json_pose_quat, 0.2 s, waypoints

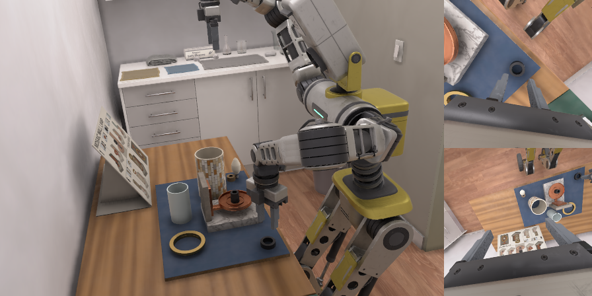R 369 -305 1318, 0 0 -100, 0 100 0, 110. L 314 151 897, 0 0 -100, -52 85 0, 41. Base. Camera 531 1052 1551, -11 -90 -42, -99 15 -8
{"right": {"position": [0.369, -0.305, 1.318], "rotation": [0.000, 0.000, 1.000, 0.000], "gripper": 0.110}, "left": {"position": [0.314, 0.151, 0.897], "rotation": [0.002, 0.271, -0.963, -0.001], "gripper": 0.041}, "base": [0.000, 0.000, 0.000]}

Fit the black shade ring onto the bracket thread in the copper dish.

{"left": {"position": [0.315, 0.150, 0.880], "gripper": 0.063}}
